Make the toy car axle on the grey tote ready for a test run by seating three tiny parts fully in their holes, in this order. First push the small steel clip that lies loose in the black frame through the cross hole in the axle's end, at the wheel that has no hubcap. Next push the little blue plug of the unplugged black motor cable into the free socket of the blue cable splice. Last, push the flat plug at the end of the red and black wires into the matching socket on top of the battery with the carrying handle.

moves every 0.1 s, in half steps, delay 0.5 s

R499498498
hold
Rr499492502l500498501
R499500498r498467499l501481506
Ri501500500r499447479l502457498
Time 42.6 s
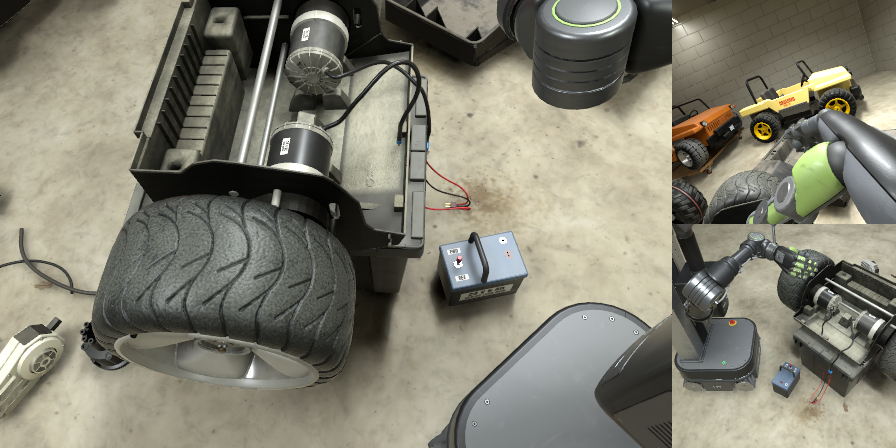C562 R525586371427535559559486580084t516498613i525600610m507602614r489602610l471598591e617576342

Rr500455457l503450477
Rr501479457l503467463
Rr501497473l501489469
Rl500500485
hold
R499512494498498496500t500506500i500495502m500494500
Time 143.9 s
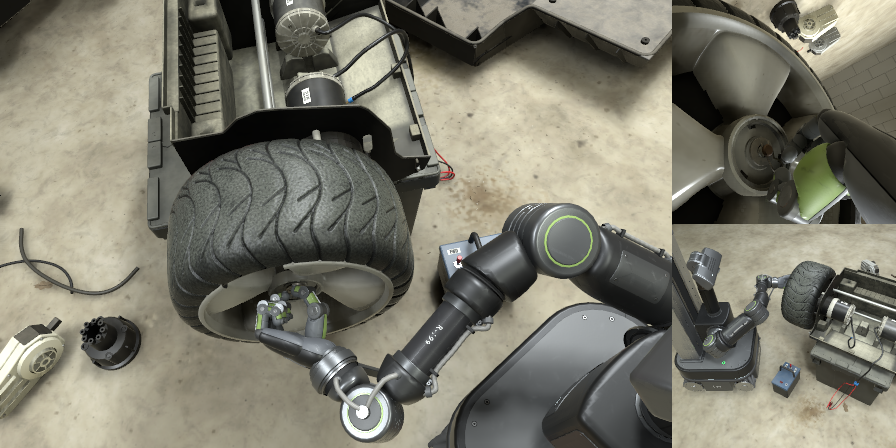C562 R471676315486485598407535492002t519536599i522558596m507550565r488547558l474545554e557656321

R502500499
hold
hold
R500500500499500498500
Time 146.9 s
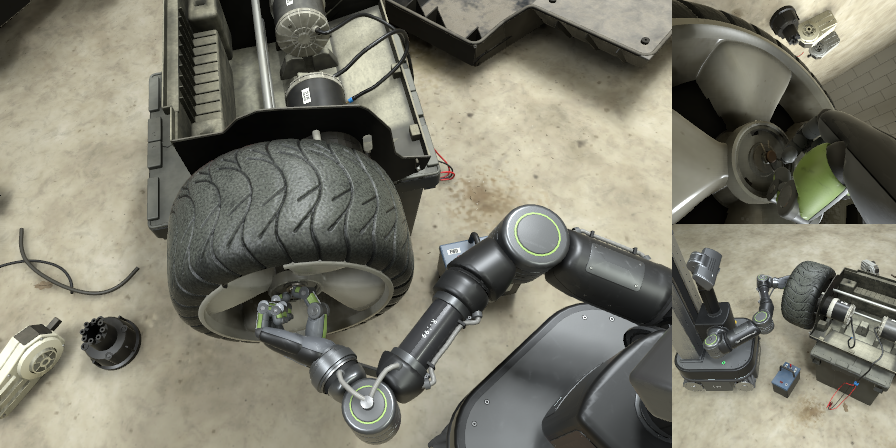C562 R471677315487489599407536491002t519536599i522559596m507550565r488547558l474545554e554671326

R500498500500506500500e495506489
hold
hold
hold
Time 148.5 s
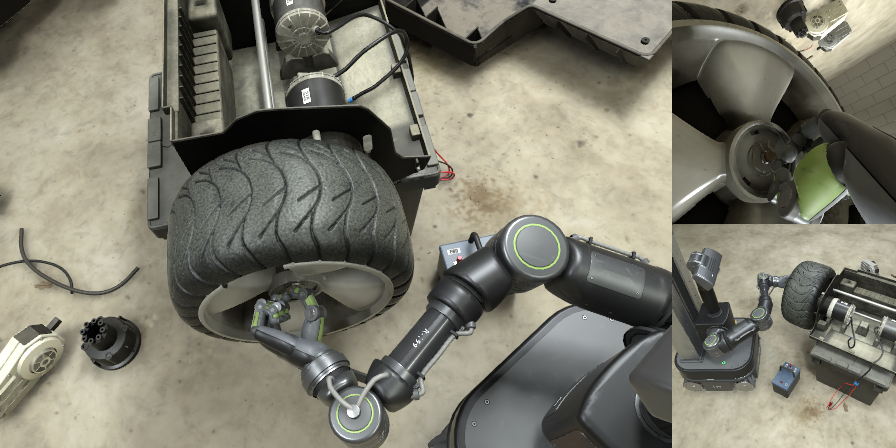C562 R471678315494489599407536498002t518536599i523558595m507550565r488546559l474545554e552669322

R500498500
Rt501503499i500499500
Rt500502500
hold
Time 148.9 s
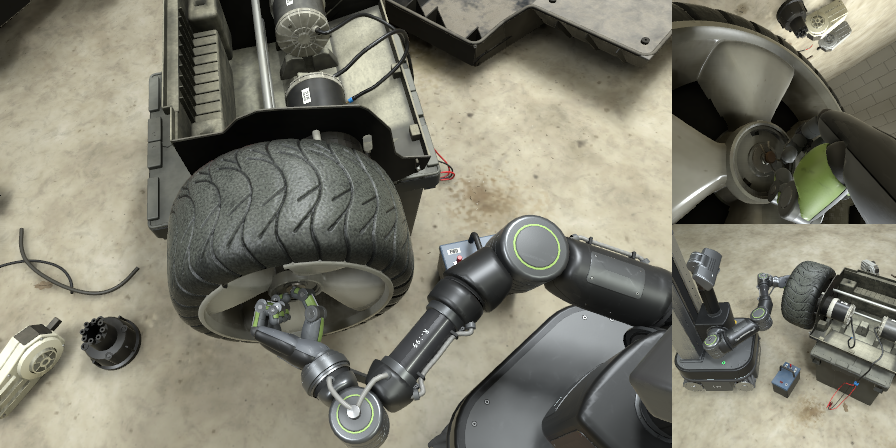C562 R471678315494489599407536498002t517536599i523557595m507550565r488546559l474545554e552670322

Rt500502500i500499500
Ri500498499
Rt500502499m500500499r500501499
Rt500503499i500498499l500500499
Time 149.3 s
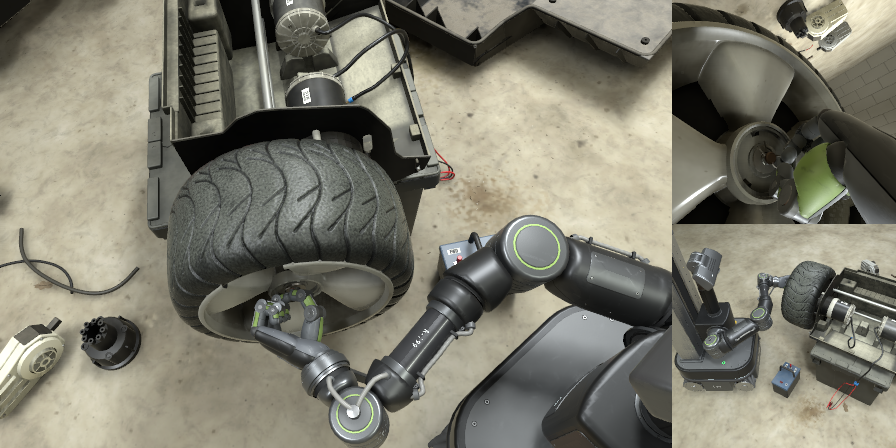C562 R471678315494489599407536498000t519541596i523556595m507550565r488546559l474545554e552669322

Rt500502499i500499499
R502498499500496500500t500501500i500501500m500500501r500500501l501500500
R501498497500492500500t499497500i499505501m500500502r500499503l501499503e508488512
R499496498500488500500t500494501i499509502r500499504l500499504e509484513
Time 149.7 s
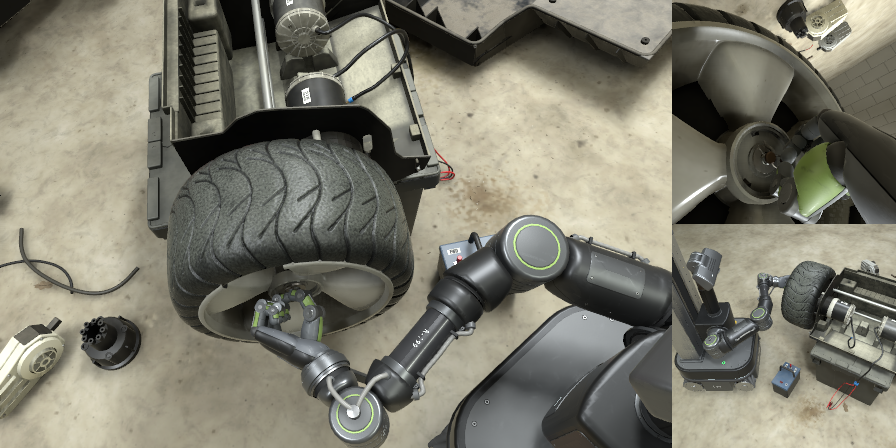C562 R471678315494489599407536498000t519542596i523555595m507550565r488546559l474545554e552669322

R498496496500488500500t500494501i499509502m500500502r500500502l500500502
R499498498500492500500m500500504r500500503l500500503
R499498498500496500500l500500502
hold
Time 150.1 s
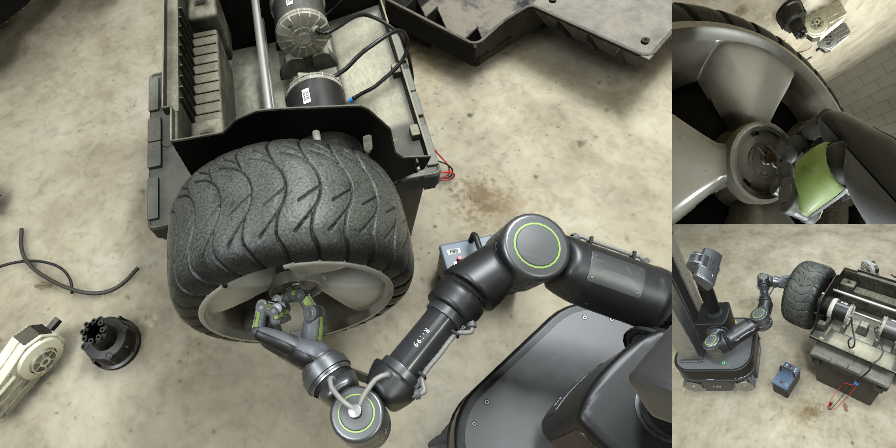C562 R471678315491489599407536496000t519542596i522557595m507550566r488547559l474545554e553669323

hold
hold
R501500502t500496500i499503500e502492499
R504500503t500495501i499504501e504484500
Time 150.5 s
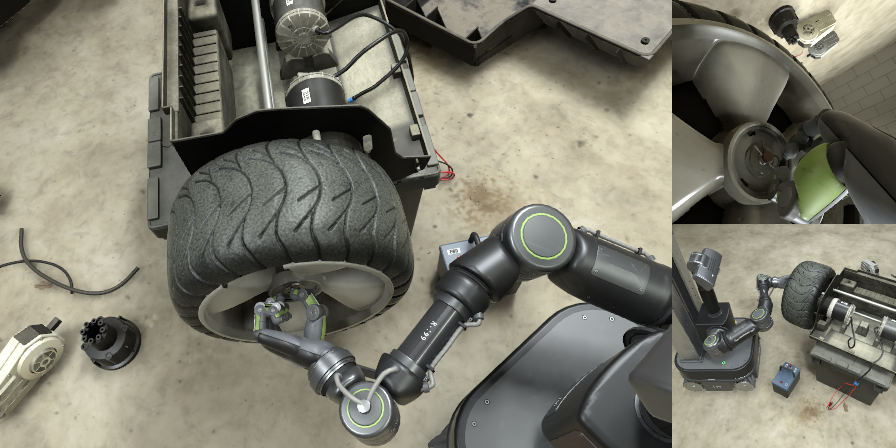C562 R471677315486489598407536490005t519536597i521566597m507550569r488546563l474544558e554667325

Rt499495500i499503500e505484502
R504498503t500497500
R504500504e505486502
Re506484499
R504498503
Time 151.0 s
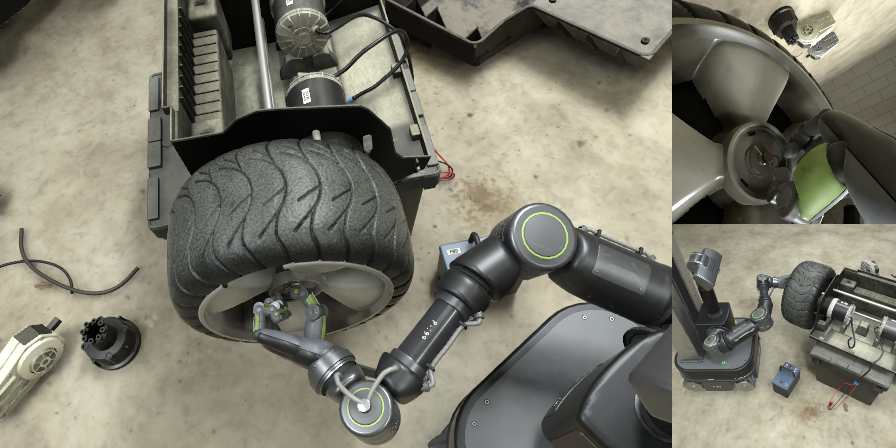C562 R471677315486489598407536490010t519533597i521568597m507550570r488546564l474544558e555666325

R503498501
hold
hold
hold
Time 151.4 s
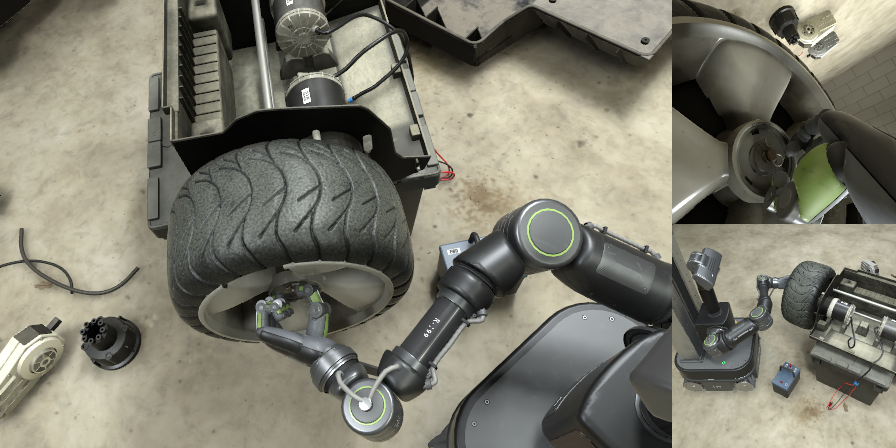C562 R471677316486489598407536490013t519531597i520570597m507550570r488546564l474544558e556663325

Re501492497
hold
R502498499e504484496
R504500500e504484496
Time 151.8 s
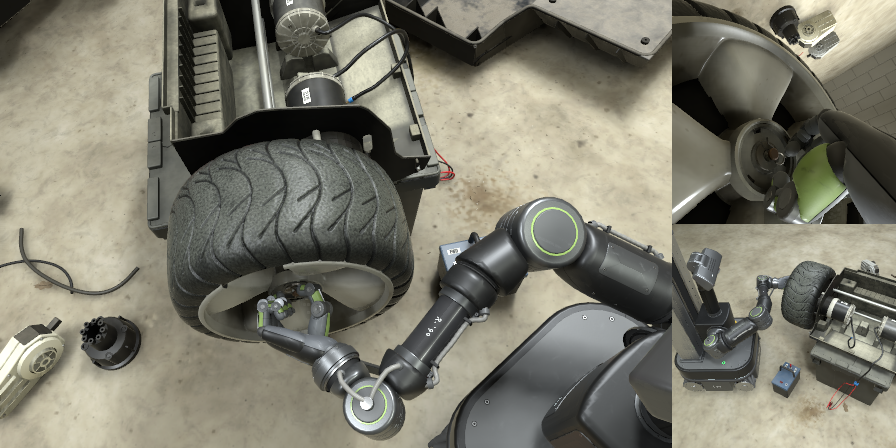C562 R472677316485489598407536490013t519530597i520570597m507550570r488546564l474544558e556662326

Re507482496
R504500503
R503498501e504486496
R504500500e506484495
hold
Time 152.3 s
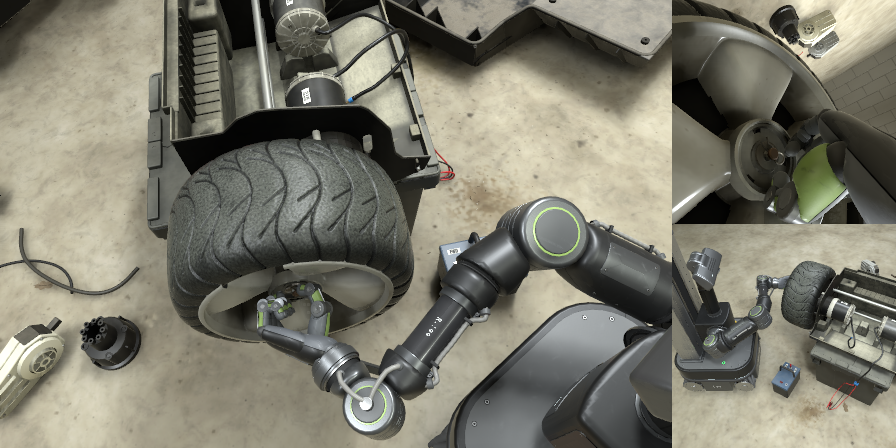C562 R472677316485489598407536490013t519530597i520570597m507550570r488546564l474544558e557660325

R504500500
hold
R504498500
hold
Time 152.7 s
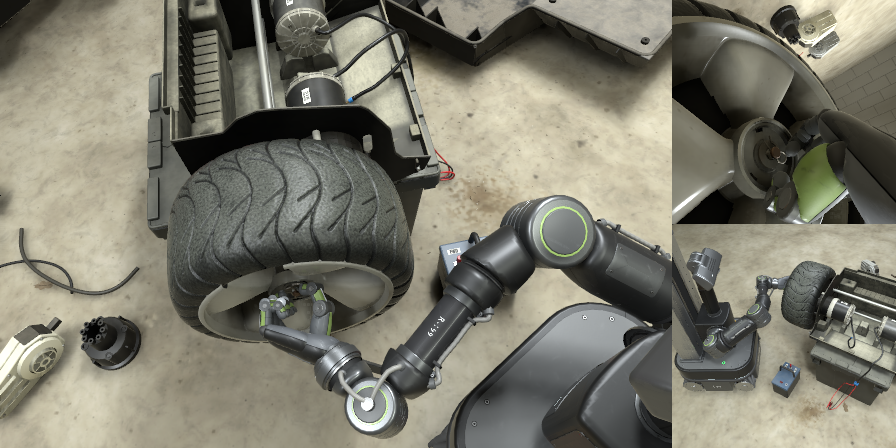C562 R473677316486489598407536490013t519530597i520570597m507550570r488546564l474544558e558657324

Ri500499500
Ri500498500
hold
hold
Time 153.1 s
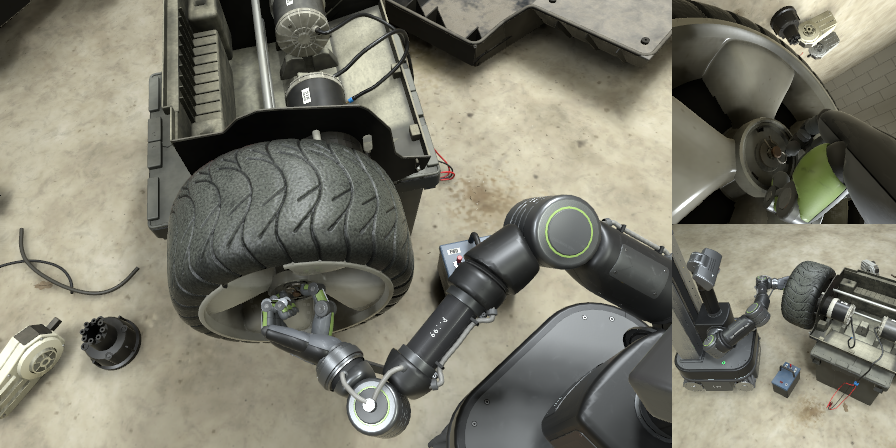C562 R473677316485489598407536490014t519530597i520571597m507550570r488546564l474544558e558656324

R496498500
R495498498i501497499
R496498488
R503498479500498500500i500500499
